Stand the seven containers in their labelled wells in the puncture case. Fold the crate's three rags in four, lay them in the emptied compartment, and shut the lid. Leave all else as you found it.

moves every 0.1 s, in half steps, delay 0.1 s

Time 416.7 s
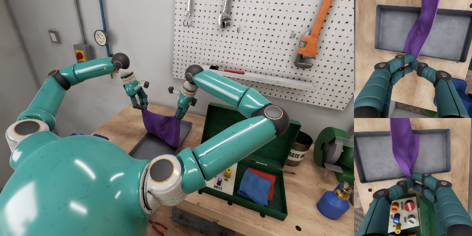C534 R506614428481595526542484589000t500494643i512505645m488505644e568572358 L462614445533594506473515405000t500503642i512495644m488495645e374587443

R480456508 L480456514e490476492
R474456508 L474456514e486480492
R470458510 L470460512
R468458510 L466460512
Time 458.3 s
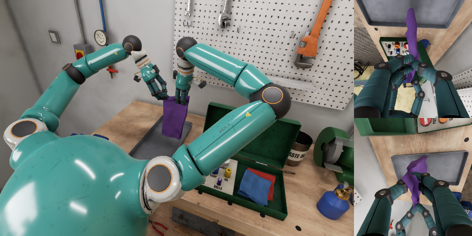C534 R510592423502595531458529414000t500491647i512506648m488508648e560555353 L489591431554584492531489595000t500505643i512494645m488495644e392578441

B497494500
B495489500
B493484500
B491480500
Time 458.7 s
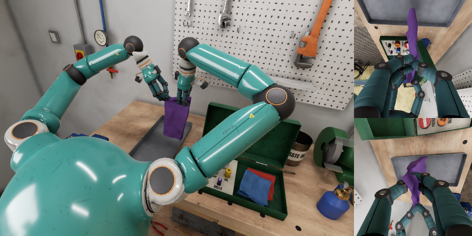C534 R512592421502595531458529414000t500491647i512506648m488508648e562555351 L492591428554584492531489595000t500505643i512494645m488495644e394578439

B489476500
B488473501
B486470501
B485467500
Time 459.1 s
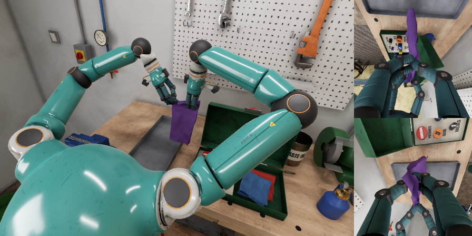C534 R521592413502595531458529414000t500491647i512506648m488508648e570555344 L501591420554584493530489595000t500505643i512494645m488495644e403578432

B484465500
B484464500
B484464501
B484464501
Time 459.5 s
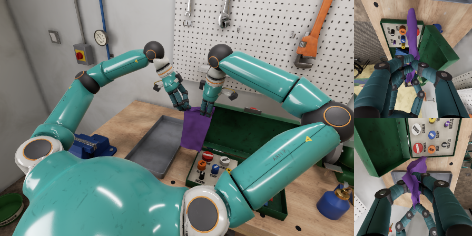C534 R534592401502595531458529414000t500491647i512506648m488508648e583555333 L514591409554584493530489595000t500505643i512494645m488495644e415578421

B484464500
B485466500
B485468500
B486471500
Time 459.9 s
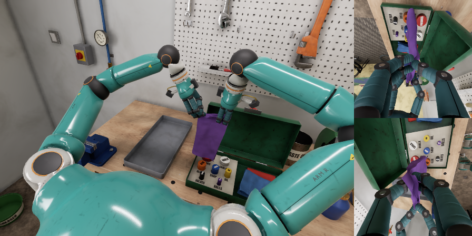C534 R547592390502595531458529414000t500491647i512506648m488508648e596555322 L526591398554584493530489595000t500505643i512494645m488495644e428578409

B488474500
B490478501
B492482501
B494486500
